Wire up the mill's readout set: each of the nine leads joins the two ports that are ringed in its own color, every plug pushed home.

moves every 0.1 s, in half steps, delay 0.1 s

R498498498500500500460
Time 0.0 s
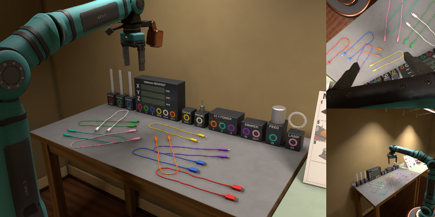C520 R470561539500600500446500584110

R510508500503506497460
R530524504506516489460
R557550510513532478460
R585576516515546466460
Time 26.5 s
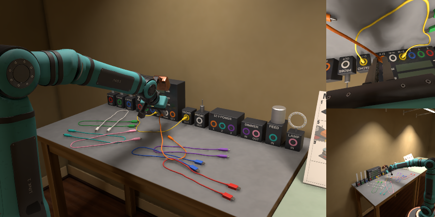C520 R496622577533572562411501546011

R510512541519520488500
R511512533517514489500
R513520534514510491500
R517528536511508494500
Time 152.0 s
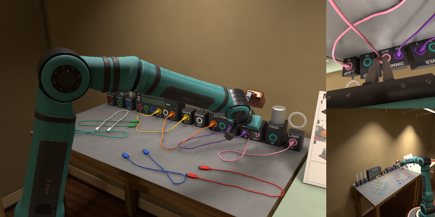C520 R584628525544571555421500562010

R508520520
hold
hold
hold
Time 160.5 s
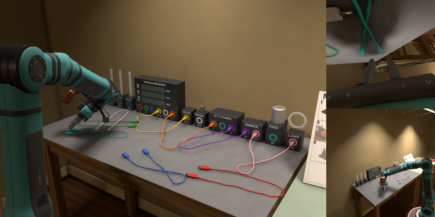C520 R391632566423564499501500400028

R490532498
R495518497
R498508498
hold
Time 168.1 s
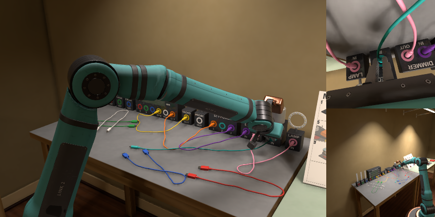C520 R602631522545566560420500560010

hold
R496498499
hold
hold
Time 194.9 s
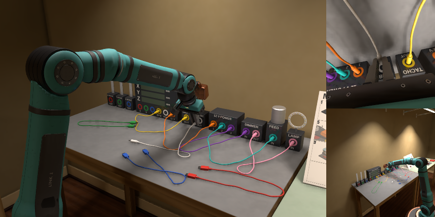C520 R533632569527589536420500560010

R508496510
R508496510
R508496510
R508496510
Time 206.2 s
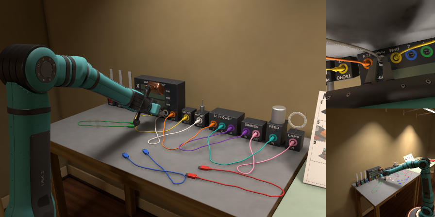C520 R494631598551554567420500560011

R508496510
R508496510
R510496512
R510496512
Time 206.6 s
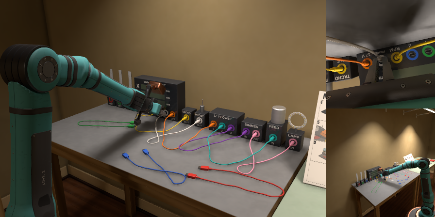C520 R495631600551554567420500560011

R511496515
R513496517
R516496520
R500498498502500500500
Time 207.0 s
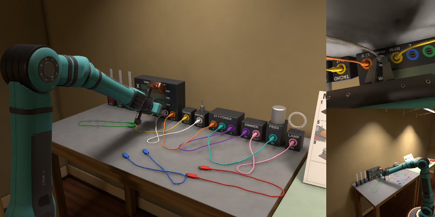C520 R495631600550555567420500560011

R500498498502500498500
hold
hold
hold
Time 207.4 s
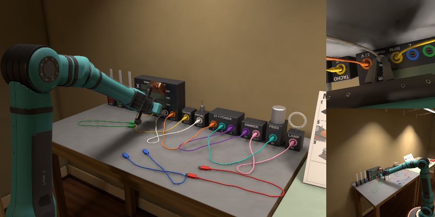C520 R496631600550554567420500560011

hold
R500496500
R503496503
R505496505
R508494510
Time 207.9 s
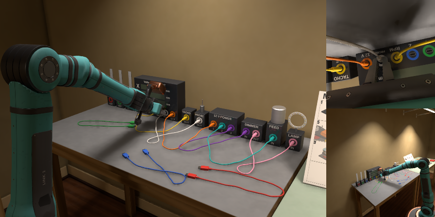C520 R496631600551554567420500560011

R510494512
R513496515502500498500
R515496517
R516496520
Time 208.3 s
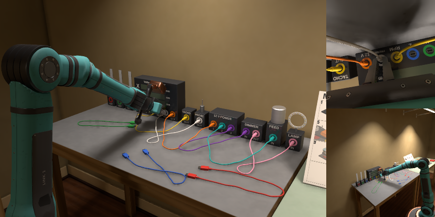C520 R496631601551555567420500560011

R515496517
R518496522
R519496525
hold
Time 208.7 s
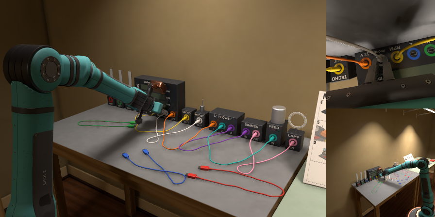C520 R497631602551555567420500560012

hold
hold
R507496508
R500496498504500499511
R498496498
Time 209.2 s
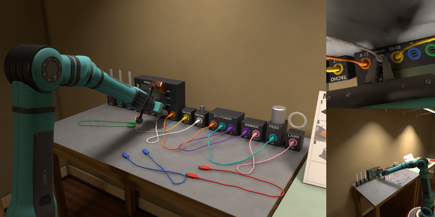C520 R497631602551555567420500560011

hold
hold
hold
hold
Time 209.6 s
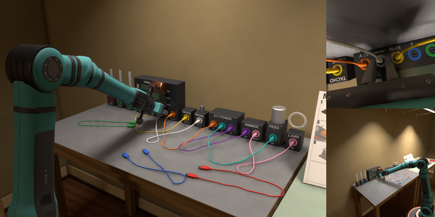C520 R497631603551554567420500560022

hold
hold
hold
R499496496
R499496494
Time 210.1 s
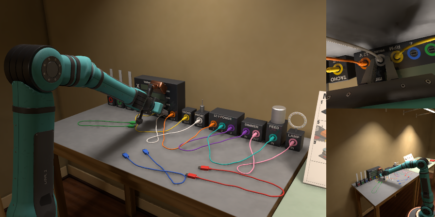C520 R497631602551554567420500560022

hold
hold
hold
R489482485
R477464473500502500500
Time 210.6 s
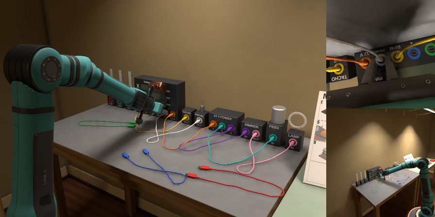C520 R497631602551554567420500560022

R455446462498516500500
R437442462498534502512
R420454475495554505500
R414470484495568505500
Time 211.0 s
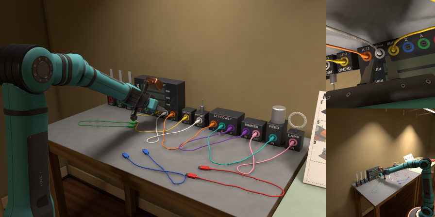C520 R491624597555554563425500566034

R412484491494576507500
R409490495496578507500
R409494495496578507500
R409496495496578507500
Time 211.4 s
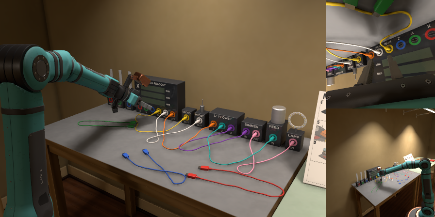C520 R475621595575558532461499592034

R409496495496580507500
R409496495498578508500
R417498495498572508500
R430502493501562506500
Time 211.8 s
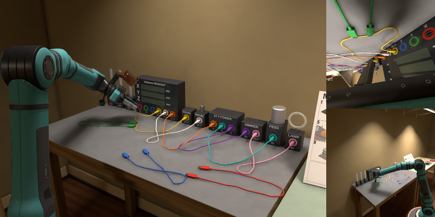C520 R460620595578562497505499600034

R457514493499544504500
R481524494500526502500
R497522495
R503514497
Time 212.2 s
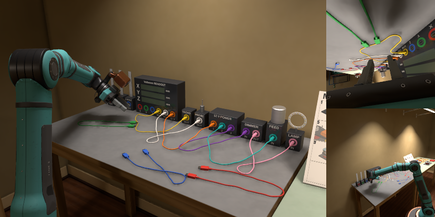C520 R453623594574564478528500596034

hold
hold
hold
R508510493
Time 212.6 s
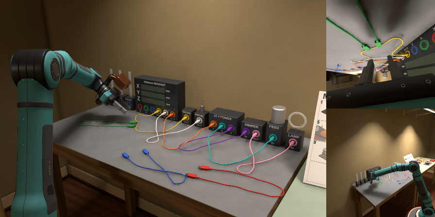C520 R453624594574564478529500596034

R516526491
R527544489
R531556488
R525554489500502500500
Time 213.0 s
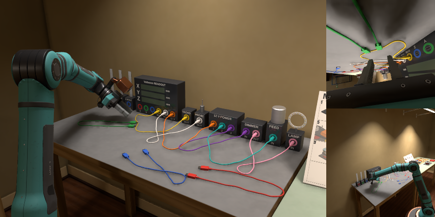C520 R457630593573564478529500596034

R516548491
R507532495
R503520497
hold
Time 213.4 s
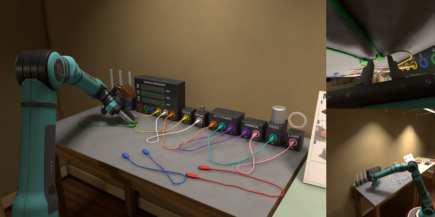C520 R459638592573564477530500595034

hold
R500498498
R500498498500500500466
hold
hold
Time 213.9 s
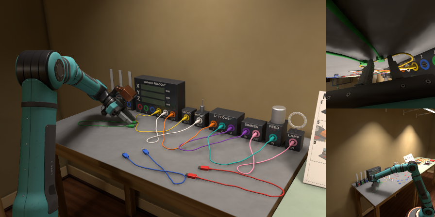C520 R459638592573564477530500595026

hold
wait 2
R498472498
R496448501502496500500
R483420521502482500500
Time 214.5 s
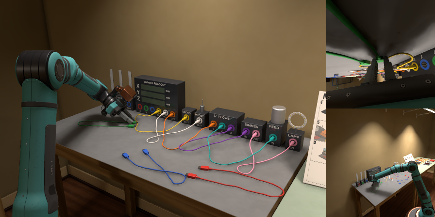C520 R459637592573564477530500595016

R466410546500462500500
R445420576500442500500
R431442594500428498500
R423468604502420498500
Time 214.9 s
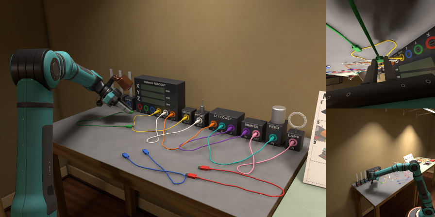C520 R453623601576564493509501600016

R420482608502416500500
R417492609502414500500
R417498609502414500500
R415506611502414500500
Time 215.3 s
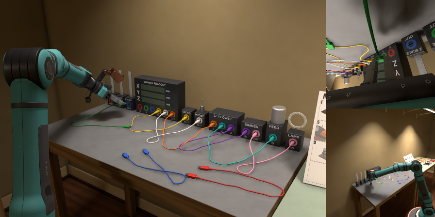C520 R441621619572564528463501593016

R419516610502416500500
R441532602502430500500
R468544591504446501500
R496546569502468502500
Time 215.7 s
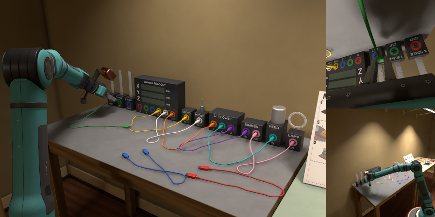C520 R429624637553564556427501568016

R510540547502484502500
R511524525
hold
hold
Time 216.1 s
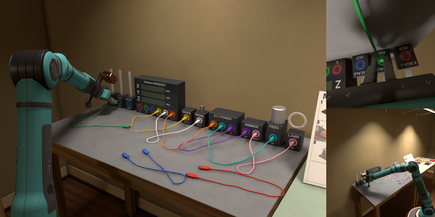C520 R430630645546564561420500560016

R500498498
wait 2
R502498500
R503498503
R507498508
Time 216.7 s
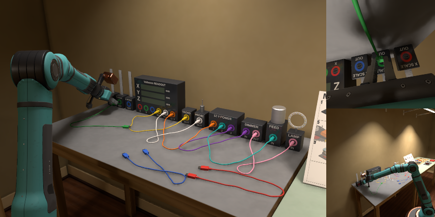C520 R430631646546564562420500560016

R507496508
R508496510
R509496508
R508496510
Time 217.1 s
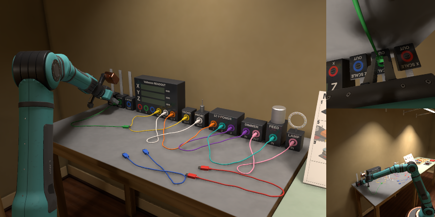C520 R432631648546564561420500560016

R508496510500500500500
R508496510
R510496512500500500500
R511496515
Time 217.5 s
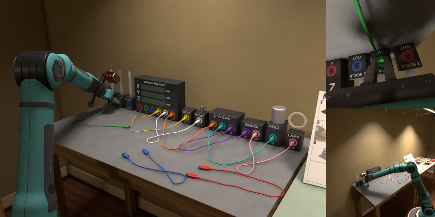C520 R432631648546565561420500560016

R513496517
R513498517
hold
hold
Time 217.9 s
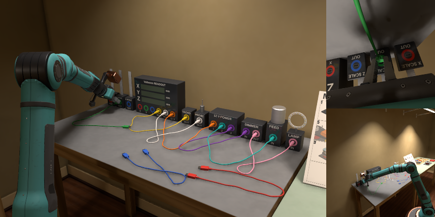C520 R433631649545566560420500560016

R503496503
R497496495505500497510
hold
R497496493
hold
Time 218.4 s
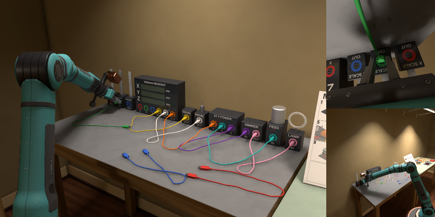C520 R434631649546565561420500560026

hold
R498496498500500500500
R498496498
hold
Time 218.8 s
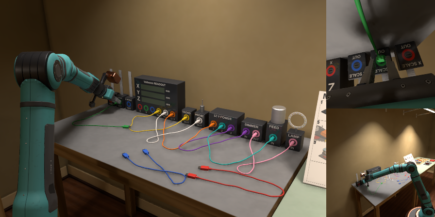C520 R433631649546564561420500560026

hold
R489480485
R482464470500502500500
R483446437502516500500
R491442406502534498507
